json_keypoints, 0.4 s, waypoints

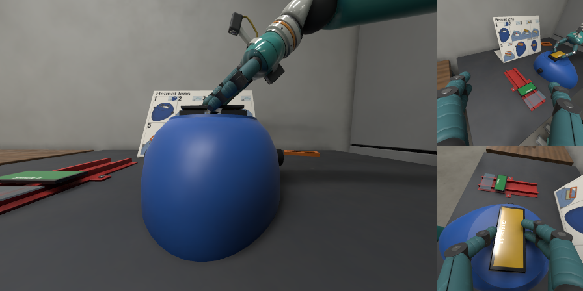R 457 -54 140, 14 72 -68, 99 -6 13, 43, tips 0 -31 145, 12 26 146, -12 32 146. L 416 402 264, 65 -62 -45, -68 -73 2, 126, tips 0 75 145, 12 -74 147, -12 -74 147. Base. Head -10 5. Camera 185 -16 88, 98 -17 -9, -17 -99 0
{"right": {"points": [440.5, -139.8, 222.1, 426.1, -51.9, 135.8, 488.0, -56.0, 144.1], "thumb": [0.0, -30.7, 145.1], "index": [11.5, 26.4, 146.0], "middle": [-11.5, 31.7, 146.5]}, "left": {"points": [338.9, 476.4, 318.4, 366.6, 349.0, 265.9, 466.3, 455.8, 262.8], "thumb": [0.0, 75.2, 145.4], "index": [11.5, -74.1, 146.5], "middle": [-11.5, -74.1, 146.5]}, "base": [0.0, 0.0, 0.000], "head": [-0.169, 0.091]}

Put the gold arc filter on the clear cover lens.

{"right": {"points": [440.5, -141.4, 213.9, 433.0, -54.0, 128.6, 481.0, -57.1, 134.9], "thumb": [0.0, -27.7, 144.3], "index": [11.5, 26.0, 146.1], "middle": [-11.5, 26.3, 145.5]}, "left": {"points": [339.0, 476.5, 318.2, 366.8, 349.2, 265.7, 466.4, 456.0, 262.6]}, "base": [-0.2, 0.5, 0.000], "head": [-0.167, 0.091]}
